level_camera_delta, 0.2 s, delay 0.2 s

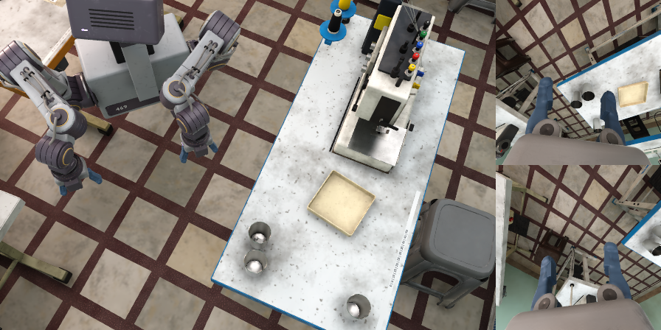R -391 1055 439, 0 100 0, 93 0 37, 72. L -105 1085 546, 0 100 0, 93 0 37, 72. Camera 1429, 2 90 43, 100 -2 0

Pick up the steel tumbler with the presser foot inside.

R500500500 L535531476477494487500
